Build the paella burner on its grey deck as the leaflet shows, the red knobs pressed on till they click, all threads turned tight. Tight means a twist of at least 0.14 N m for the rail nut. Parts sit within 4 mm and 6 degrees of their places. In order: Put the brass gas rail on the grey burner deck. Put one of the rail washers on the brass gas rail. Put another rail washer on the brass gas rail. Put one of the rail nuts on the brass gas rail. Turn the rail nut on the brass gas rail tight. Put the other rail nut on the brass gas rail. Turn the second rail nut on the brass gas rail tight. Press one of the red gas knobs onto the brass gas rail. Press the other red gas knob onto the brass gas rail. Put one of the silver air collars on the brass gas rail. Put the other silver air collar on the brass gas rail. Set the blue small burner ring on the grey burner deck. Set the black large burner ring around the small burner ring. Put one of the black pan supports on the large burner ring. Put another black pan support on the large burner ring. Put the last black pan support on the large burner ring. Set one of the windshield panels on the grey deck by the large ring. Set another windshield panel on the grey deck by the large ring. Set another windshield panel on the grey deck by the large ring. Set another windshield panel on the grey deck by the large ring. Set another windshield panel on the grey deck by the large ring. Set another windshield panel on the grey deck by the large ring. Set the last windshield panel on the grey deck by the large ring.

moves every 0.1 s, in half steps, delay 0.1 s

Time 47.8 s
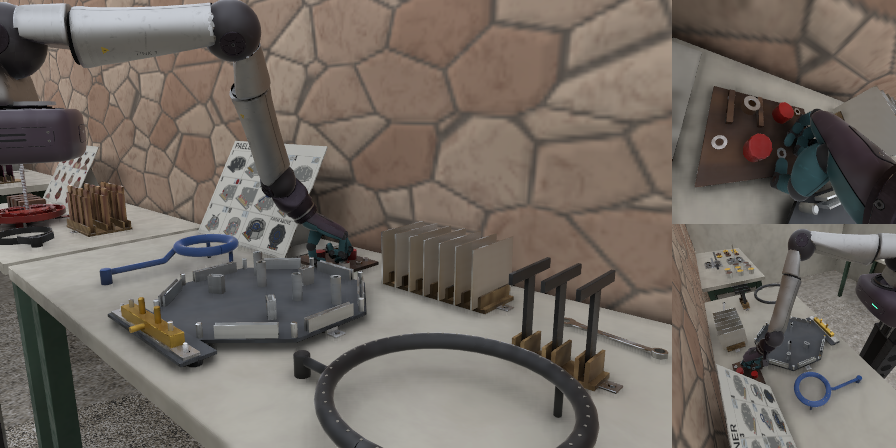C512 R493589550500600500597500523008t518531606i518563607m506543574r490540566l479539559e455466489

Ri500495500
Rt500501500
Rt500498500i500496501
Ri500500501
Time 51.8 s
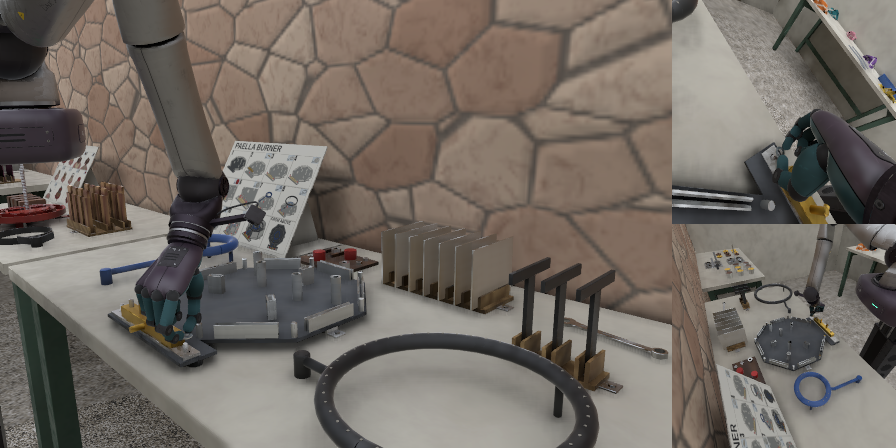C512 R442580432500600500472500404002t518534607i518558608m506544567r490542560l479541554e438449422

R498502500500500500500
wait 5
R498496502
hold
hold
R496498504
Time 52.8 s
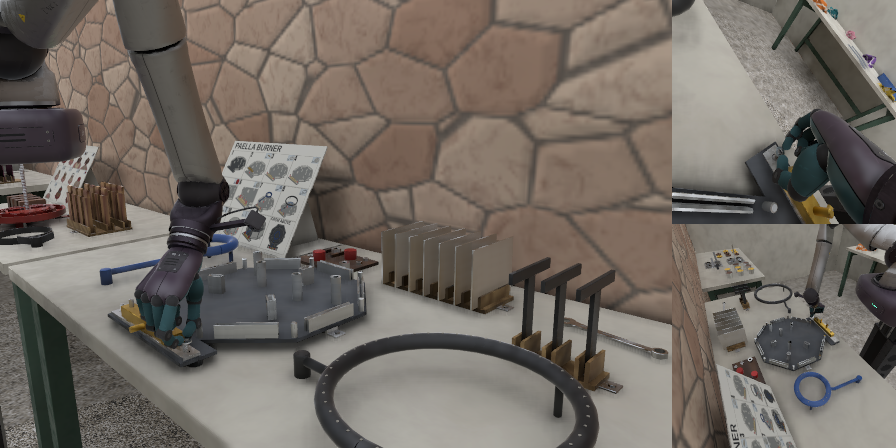C512 R442581432500600500471500404002t518534607i518558608m506544567r490542560l479541554e439450422

hold
R494500505
R496500504
R496502504
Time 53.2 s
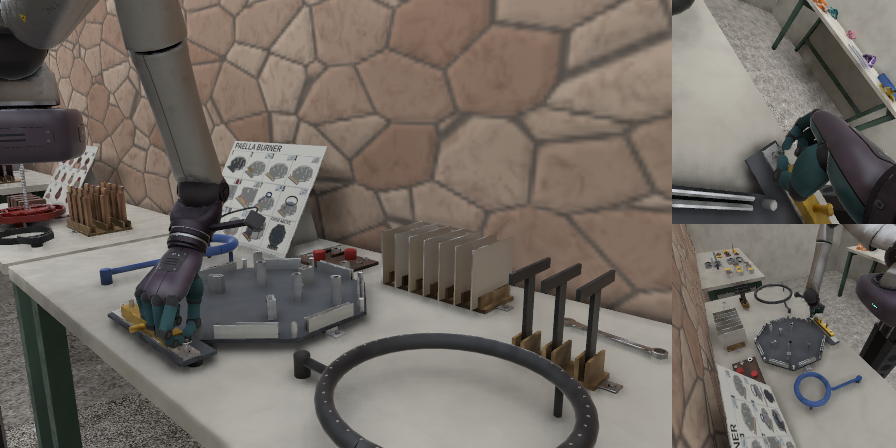C512 R441581433500600500471500404002t518534607i518558608m506544567r490542560l479541554e439451422

R498504502t500502499i501496497m500500501r500499500
R498506500
R498506500
hold
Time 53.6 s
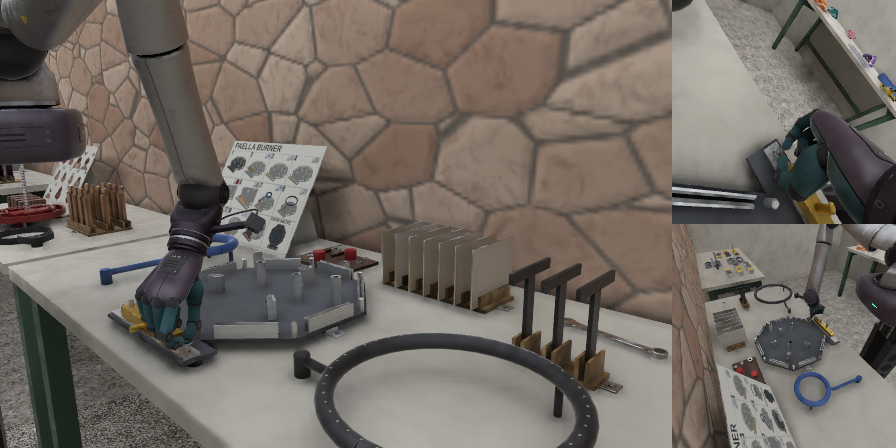C512 R441582433500600500471500404002t517533607i519557607m506544567r490541560l479540554e439452423

hold
Ri500498500
hold
Rt500504499i500497500
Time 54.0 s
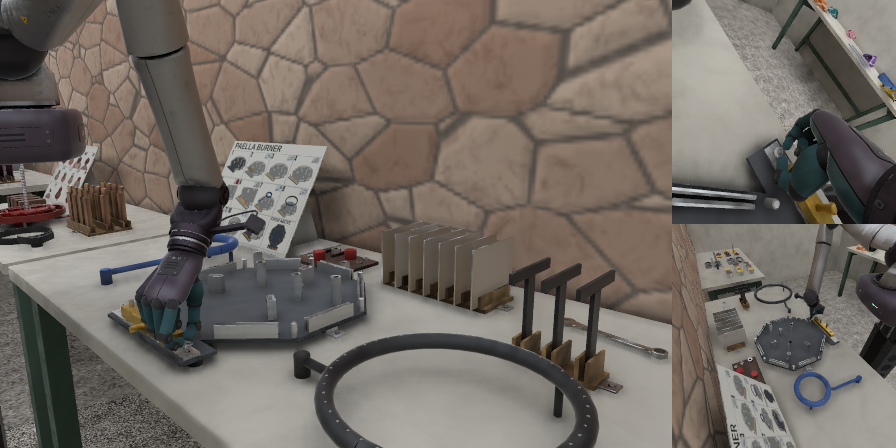C512 R441582433500600500471500404002t517533607i519557607m506544568r490541560l479540554e439452423

Rt500502499i500498500
Rt500503499
Rt501503499i501497499m500500499l500500499
R498498502r500501499
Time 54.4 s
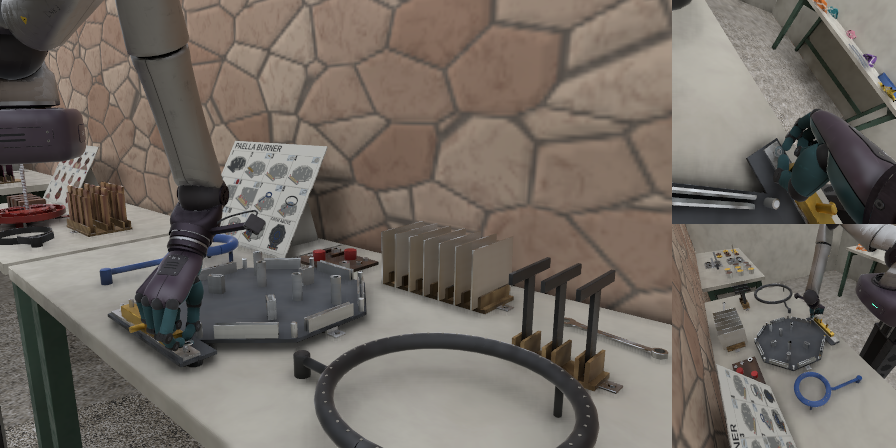C512 R441582433500600500471500404000t517535606i519556607m506544567r490541560l479540554e439452423

Rt501503499m500501498r500501498
Rl500501499
R496498500
Rm500500499r500500499l500500499
R496498498
R498498498
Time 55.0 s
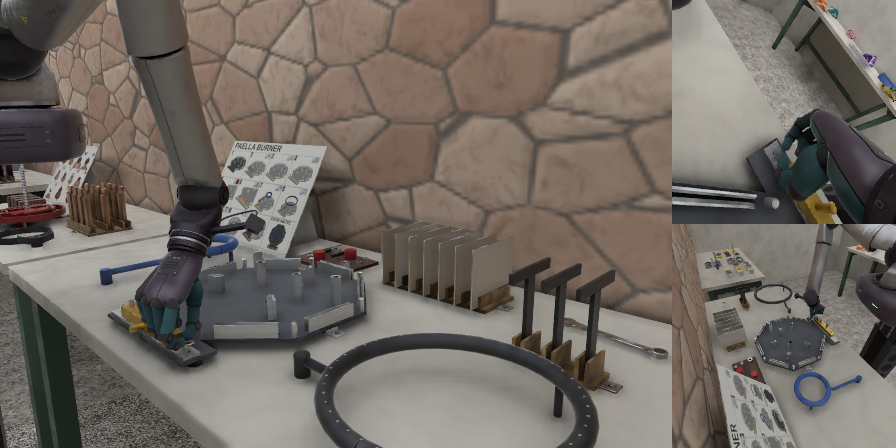C512 R441582433500600500471500404000t517535606i519556607m506545565r490542558l478541553e439452423

R500498498
hold
R502498500
R500498502t501502500i500498499m500500501
